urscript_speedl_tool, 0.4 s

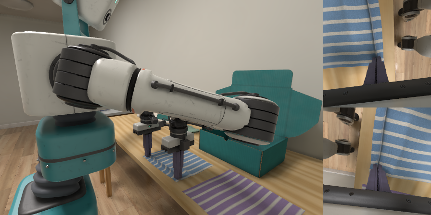R 63 391 585, 0 100 0, 80 0 60, 2. L -70 391 762, 1 100 0, -79 0 -61, 2. Base. Camera 405, 0 20 98, 100 0 0

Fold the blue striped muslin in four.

speedl(in_tool([-0.001, 0.009, -0.023, 0.01, 0.00, 0.01]), a=5) # right
rq_move(255) # right
speedl(in_tool([0.000, -0.006, -0.027, 0.00, -0.02, 0.00]), a=5) # left
rq_move(244) # left
set_base([0.000, 0.000, 0.000])
